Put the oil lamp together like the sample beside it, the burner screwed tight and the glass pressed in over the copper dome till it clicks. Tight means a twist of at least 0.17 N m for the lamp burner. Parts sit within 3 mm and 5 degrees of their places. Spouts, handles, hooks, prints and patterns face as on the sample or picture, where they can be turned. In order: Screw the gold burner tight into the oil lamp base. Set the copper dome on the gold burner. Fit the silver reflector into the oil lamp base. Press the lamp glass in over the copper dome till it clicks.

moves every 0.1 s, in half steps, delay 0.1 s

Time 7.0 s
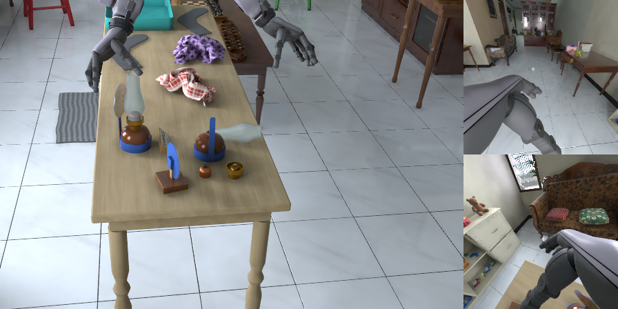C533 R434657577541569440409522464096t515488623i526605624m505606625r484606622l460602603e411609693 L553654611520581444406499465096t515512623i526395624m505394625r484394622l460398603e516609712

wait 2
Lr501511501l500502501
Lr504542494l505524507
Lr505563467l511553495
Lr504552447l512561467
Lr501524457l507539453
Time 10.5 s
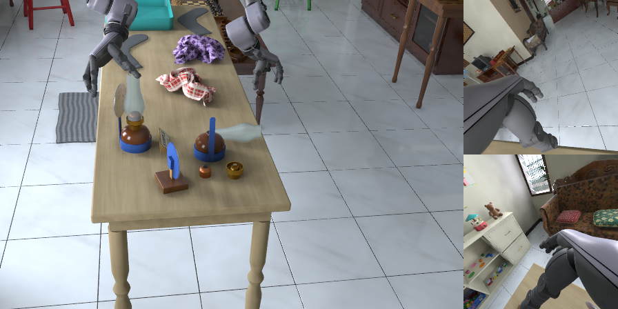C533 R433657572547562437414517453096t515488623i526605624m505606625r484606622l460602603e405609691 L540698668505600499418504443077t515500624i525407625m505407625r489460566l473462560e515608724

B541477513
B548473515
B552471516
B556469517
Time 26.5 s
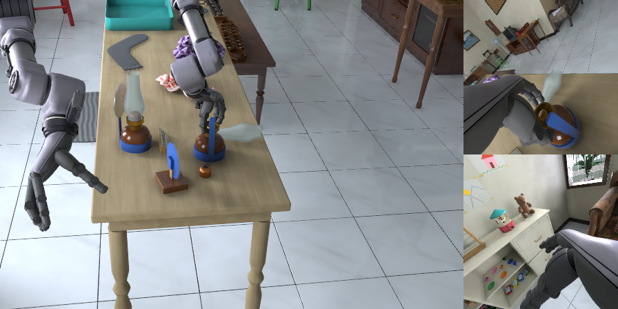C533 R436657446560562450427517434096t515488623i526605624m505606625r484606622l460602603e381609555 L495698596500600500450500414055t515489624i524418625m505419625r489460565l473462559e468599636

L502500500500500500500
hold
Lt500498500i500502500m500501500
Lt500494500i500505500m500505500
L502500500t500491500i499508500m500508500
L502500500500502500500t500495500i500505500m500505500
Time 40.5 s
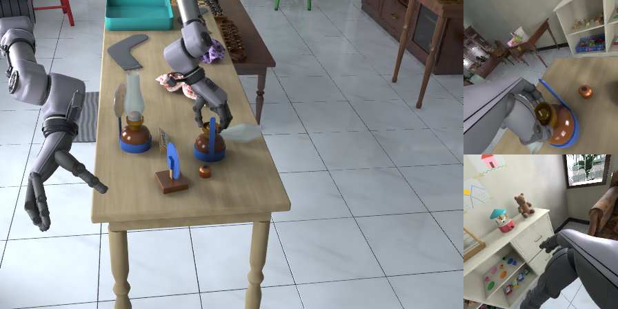C533 R436657446561562450427517434096t515488623i526605624m505606625r484606622l460602603e381609555 L496700596500600500410500543043t515483624i523425625m505425625r488459557l473462553e465585655

hold
L498506500500504500500r500499499l500499499
hold
hold
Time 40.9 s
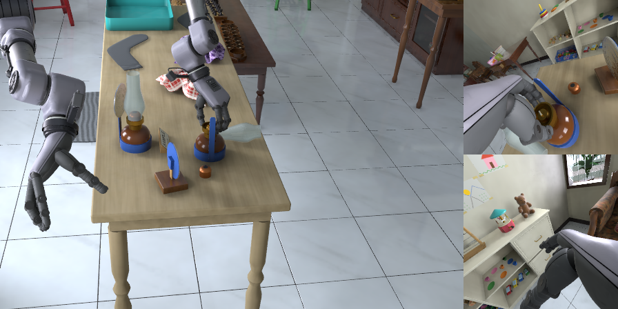C533 R436657446561562450427517434096t515488623i526605624m505606625r484606622l460602603e381609555 L496700596501600500422501562043t515483624i523425625m505425625r488457556l473461551e469583658

L498502500t501483497i499508499m500508498l500499500
L498500500t500494500i500503500m500503500l500500501
L498498500500496502500t500501500i500499500m500499500l500501500
L498498500500484502500l500501500
L500500500500448500500t500501500
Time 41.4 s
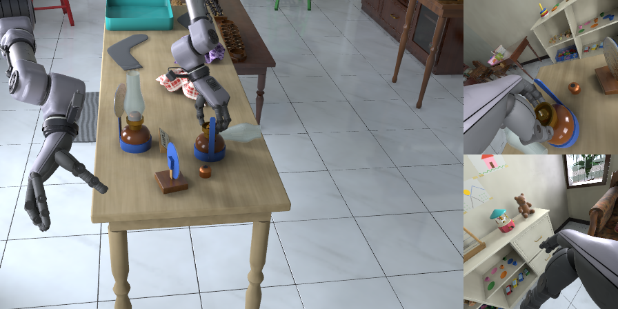C533 R436657446561562450427517434096t515488623i526605624m505606625r484606622l460602603e381609555 L495699596500600500420500561046t515484624i523423625m505423626r488457555l473461551e469583658

L500500500500410500500i500499500m500500499
L500500498500388500500t500503500i500498500m500498500
L500500500500384500500t501504500i500496500m500496500
L500500502502384500500t500503500
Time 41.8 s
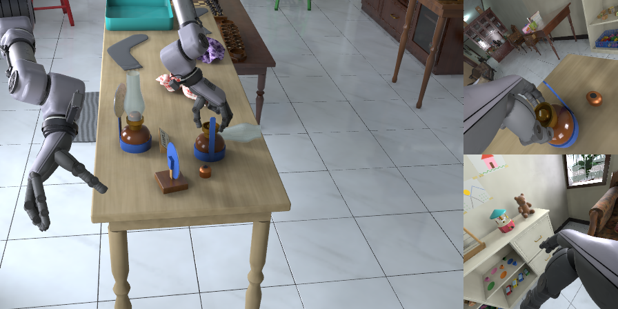C533 R436657446560562450427517434096t515488623i526605624m505606625r484606622l460602603e381609555 L495699596500600499400500503050t515486624i523421625m505422625r488457555l473461551e461587651

L500500502502382500500t500501500r500502504l500501503
L500500500502382500500r500501505l500501505
L500500498502390500500r500500506l500500506
L500500500502426500500r500501506l500500505
